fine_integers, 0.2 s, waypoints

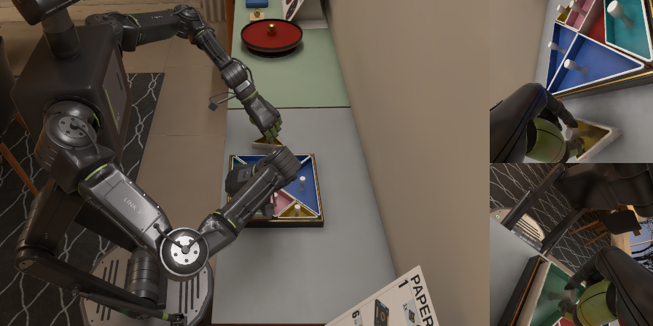R 390 -136 64, 9 30 -95, -97 26 -1, 5, tips 15 32 124, 16 58 126, 7 45 63, -10 42 56, -22 41 51. L 485 126 41, 29 16 -94, -48 88 0, 5, tips 15 -32 125, 16 -59 127, 6 -43 74, -10 -40 66, -21 -39 60. Base. Camera 369 -861 912, 3 71 -70, 100 -7 -3
38956,-13586,6389,-17472,22763,2745,460,1524,3166,12431,1579,5775,12558,683,4476,6283,-970,4226,5598,-2188,4133,5099,48525,12565,4149,-6996,27274,1183,460,1464,-3169,12483,1551,-5943,12652,637,-4316,7395,-981,-3998,6630,-2106,-3875,5973,0,0,0

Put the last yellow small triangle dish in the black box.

38964,-13610,5532,-17459,22771,2736,0,1584,3996,12178,1684,4868,12263,679,4481,6279,-978,4244,5575,-2155,4135,5096,48480,12568,4067,-6997,27286,1192,48,1620,-3963,12226,1697,-5149,12289,637,-4317,7195,-981,-3998,6430,-2106,-3875,5773,-2,19,1
